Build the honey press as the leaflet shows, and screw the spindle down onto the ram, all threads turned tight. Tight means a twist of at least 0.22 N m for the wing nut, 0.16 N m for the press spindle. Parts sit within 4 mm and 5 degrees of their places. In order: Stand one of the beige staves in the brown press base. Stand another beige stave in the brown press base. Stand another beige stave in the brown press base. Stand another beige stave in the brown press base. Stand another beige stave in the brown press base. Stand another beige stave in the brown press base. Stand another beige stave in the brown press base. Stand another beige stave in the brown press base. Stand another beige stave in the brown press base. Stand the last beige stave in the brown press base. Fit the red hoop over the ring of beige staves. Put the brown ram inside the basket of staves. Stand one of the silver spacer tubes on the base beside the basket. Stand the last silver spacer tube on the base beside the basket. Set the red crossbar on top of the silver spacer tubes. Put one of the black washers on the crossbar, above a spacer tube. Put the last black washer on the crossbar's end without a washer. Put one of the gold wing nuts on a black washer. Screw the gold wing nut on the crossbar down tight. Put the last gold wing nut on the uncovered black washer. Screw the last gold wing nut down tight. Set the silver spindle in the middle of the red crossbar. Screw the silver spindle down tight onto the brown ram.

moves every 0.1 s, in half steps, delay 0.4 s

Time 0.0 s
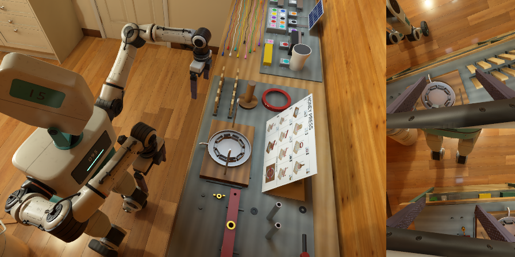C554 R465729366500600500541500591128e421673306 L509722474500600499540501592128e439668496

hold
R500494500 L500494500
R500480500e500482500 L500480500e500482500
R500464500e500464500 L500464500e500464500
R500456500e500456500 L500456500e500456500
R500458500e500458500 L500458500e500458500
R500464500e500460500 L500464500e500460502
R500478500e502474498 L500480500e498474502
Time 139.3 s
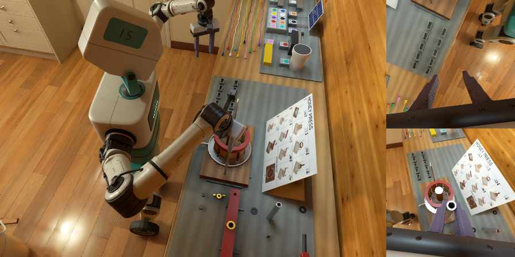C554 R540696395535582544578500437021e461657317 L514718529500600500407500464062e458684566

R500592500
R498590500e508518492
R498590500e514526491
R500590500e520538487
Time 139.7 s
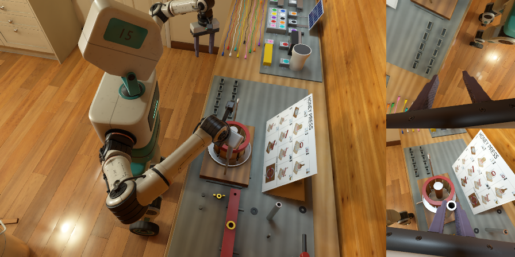C554 R540709395536582544578500437021e462661314 L514718529500600500407500464062e458684566

R500588500e522542489
R498572500e521540491
R498554500500500500523e515528495
R500536500e510518498
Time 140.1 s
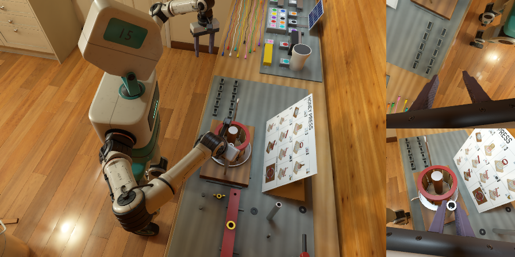C554 R540732395535582544578500437021e464667311 L514718529500600500407500464062e458684566

R500524500e508516498
R500510500e504510499
Re502502500
hold
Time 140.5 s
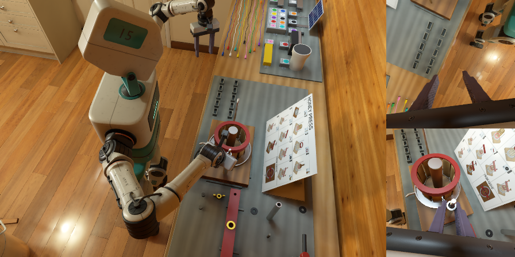C554 R540747395536582545578500437021e468675309 L514717529500600500407500464062e458684566

R500502500
hold
hold
hold
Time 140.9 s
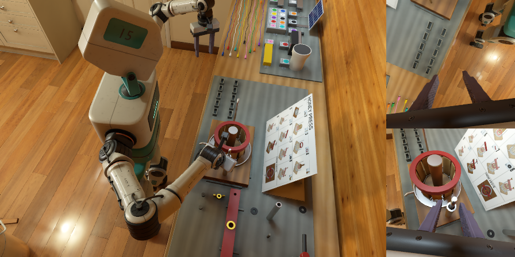C554 R540749395535582545578500437044e469677309 L514717529500600500407500464062e458684566

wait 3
R494488493
R489474486
R481454478
R478440468
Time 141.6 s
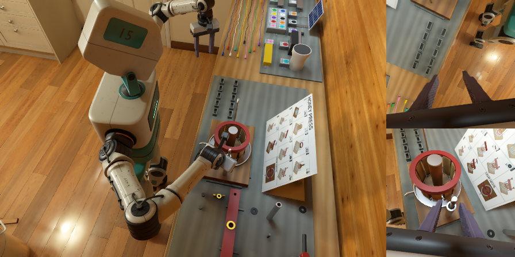C554 R540749395535582544578500437044e469677309 L514718529500600500407500464062e458684566

R494444462
R515458458
R542478443
R562492431
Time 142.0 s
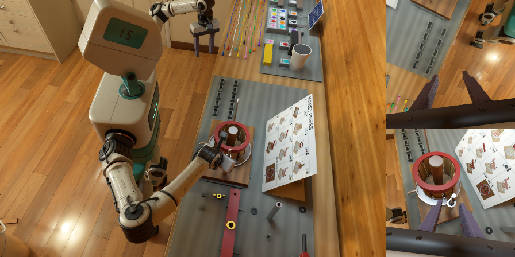C554 R537743392536582544578500437044e465677306 L514718529500600500407500464062e458684566

R575504424e518504506
R582510426
R583512430
R585514433
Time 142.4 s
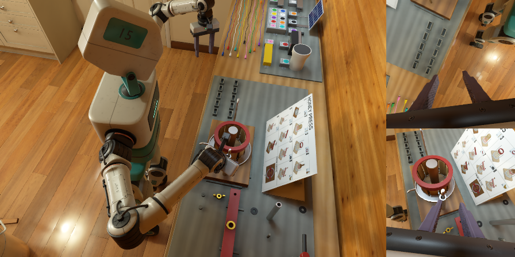C554 R541734382535582545578500437044e459679303 L514718529500600500407500464062e458684566

R588514435
R588516437
R585516442499502496500
R579518449
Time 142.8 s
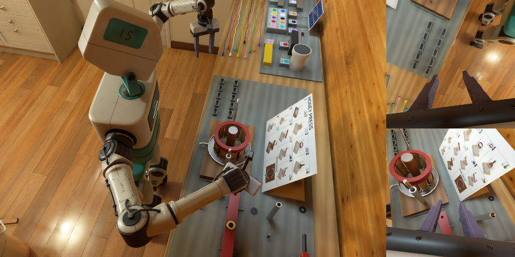C554 R558735366535582545578501438044e466681305 L514718529500600500407500464062e458685566

R558518464
R534520480
R516520490
R505520495
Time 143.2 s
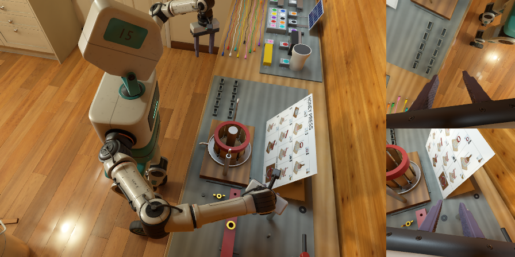C554 R577739353535582545578501438044e479685312 L514718529500600500407500464062e458684566

R502512498
hold
hold
R498510500
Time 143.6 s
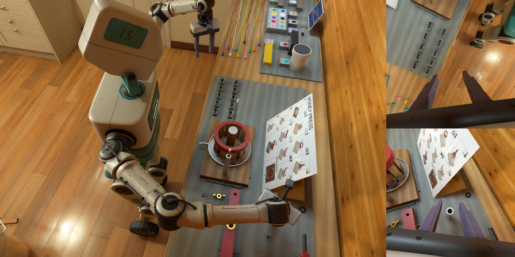C554 R586743347536582545578500437044e486689318 L514718529500600500407500464062e458684566

R498524500
R500534498
R500538498e504508499
R500538498
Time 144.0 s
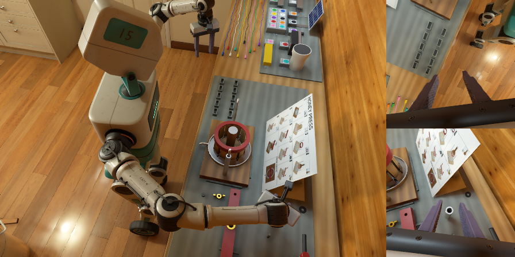C554 R586745347536582545578500437044e486689317 L514718529500600500407500464062e458684566

R500532500
R500528500
R500522500
R500514500
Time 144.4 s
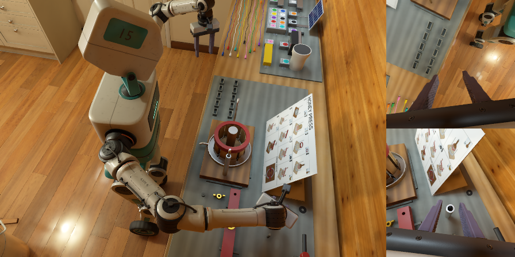C554 R586752347536582545578500437044e486691317 L514718529500600500407500464062e458684566

hold
hold
R500498500500500500460
R500498500500500500460
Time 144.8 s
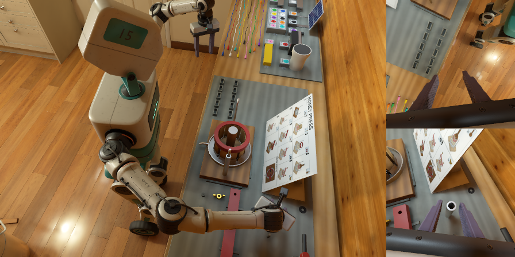C554 R586757347536582545578500437044e486694317 L514718529500600500407500464062e458684566

R500500500500500500460
R500500500500500500465
hold
hold
R500498500
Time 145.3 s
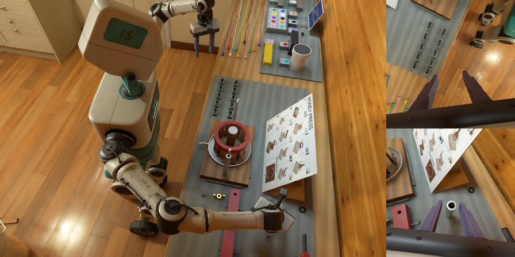C554 R586758347536582545578500437044e486694317 L514718529500600500407500464062e458684566

R500488500
R500472500
R500444500
R498422502
R495412515
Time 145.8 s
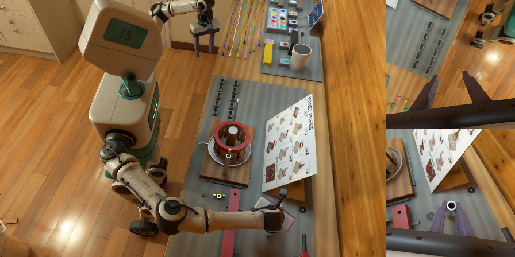C554 R586758347536582545578500437021e486694317 L514718529500600500407500464062e458684566

R491412533
R485422559
R480436576e489456507
R479448587e492458510
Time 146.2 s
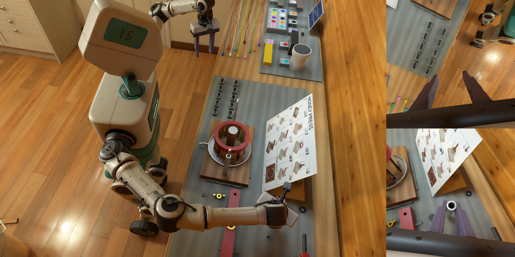C554 R585747347536582545578500437021e486690317 L514718529500600500407500464062e458684566

R476452592e494464512
R476456594e502466518
R479460595e503466524
R479462595e506466527
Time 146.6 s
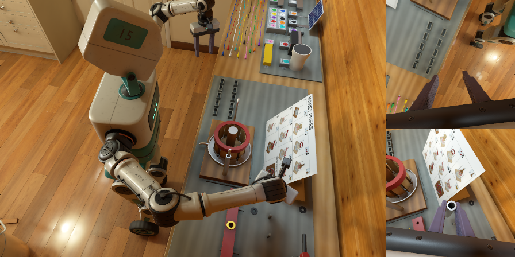C554 R582730359537582544578499437021e484680318 L514718529500600500407500464062e458684566

R477462596e509466531
R477460596e508464535
R477462596e509464541
R479464595e510466545
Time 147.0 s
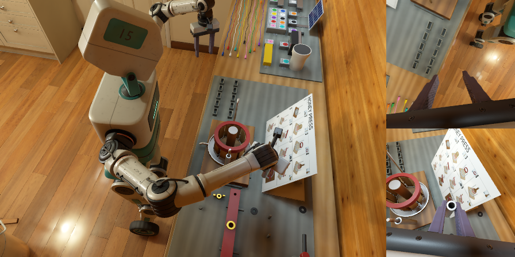C554 R576719382536582544578500437021e483672322 L514718529500600500407500464062e458685566

R479464597e512466551
R479462595
R479462595
R477462596
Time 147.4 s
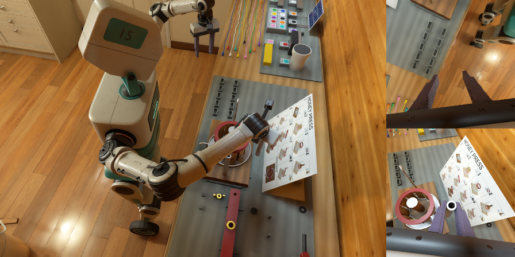C554 R571711403536582544578500437021e485664330 L514718529500600500407500464062e458684566

R479462595
R479462595
R479462597
R479462597e500478580
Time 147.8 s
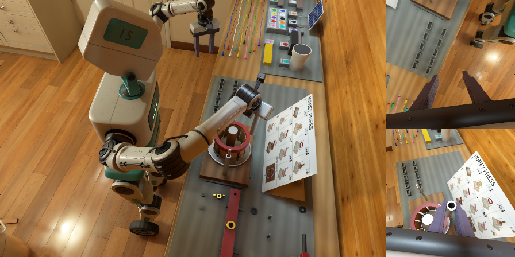C554 R566703425536582544578500437021e487657342 L514718529500600500407500464062e458684566

R480462595e496482583
R481464588e497490579
R483470578e497496570
R488484554e498498548
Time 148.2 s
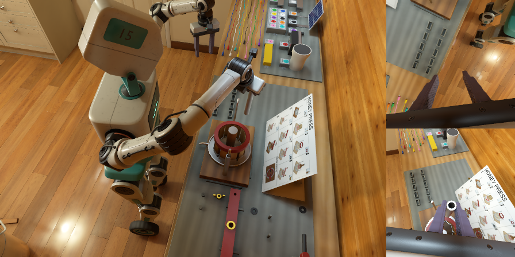C554 R561695446536582544578500437021e489652358 L514718529500600500407500464062e458684566

R494502530e499500523
R499512513
R498518502
R500512498
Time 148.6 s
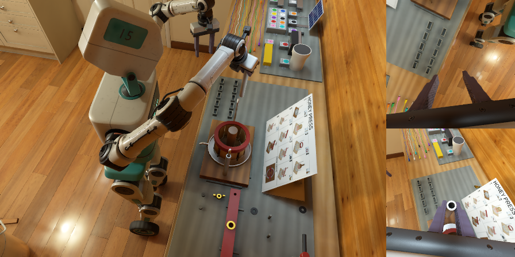C554 R557688465536582544578500437021e488649376 L514718529500600500407500464062e458684566

hold
hold
hold
R497500495
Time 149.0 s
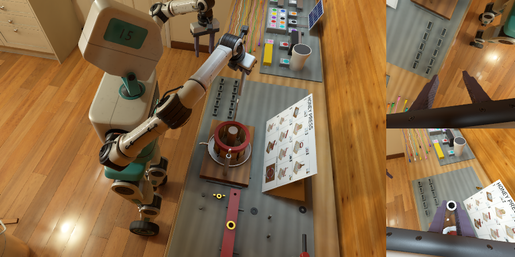C554 R556691468536582545578500437021e488649378 L514718529500600500407500464062e458685566

R495502487
R494502483
R492502483
R496504491
R499508496
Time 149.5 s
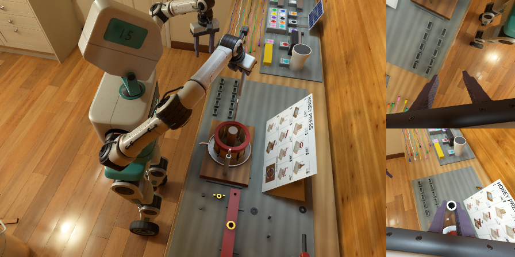C554 R556691467536582545578500437021e488649377 L514718529500600500407500464062e458685566

R500516500
R500524500500500502500
R498532500
R500542500
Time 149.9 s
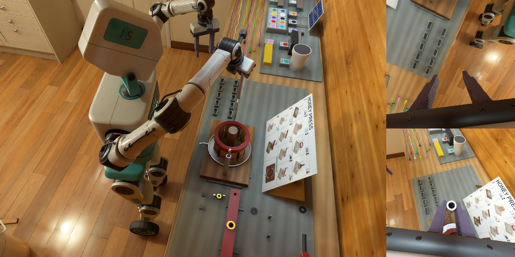C554 R555692464536582545578500437021e487648373 L514718529500600500407500464062e458685566

R500562500
R500580500
R500590500
R500590498e513512501
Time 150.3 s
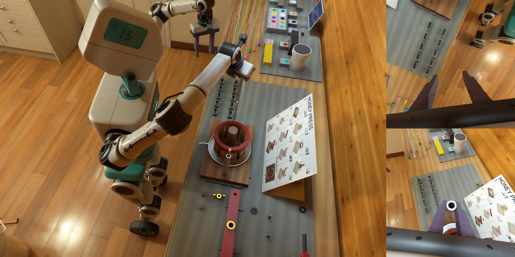C554 R555696464536582545578500437021e488649372 L514718529500600500407500464062e458685566

R500592498
R498592500
R498590500
R500586500
